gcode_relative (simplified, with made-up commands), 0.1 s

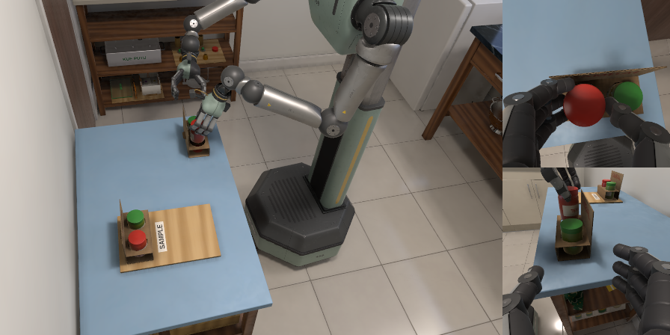R 545 -180 884, 28 90 -33, 96 -26 11, 87, tips 0 -64 146, 23 41 146, 0 41 146, -23 41 147. L 560 32 924, 46 -12 -88, -28 -96 -1, 44, tips 0 29 144, 23 -23 145, 0 -32 147, -23 -27 147. Base. Camera 859 1120 2007, -29 -59 -75, -94 34 9

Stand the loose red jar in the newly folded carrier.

T1 G91 G1 X0.0 Y0.0 Z0.0 A0.0 B0.0 C0.0 S87.1
T2 G91 G1 X-0.3 Y-0.1 Z-1.8 A0.0 B0.0 C0.0 S28.7
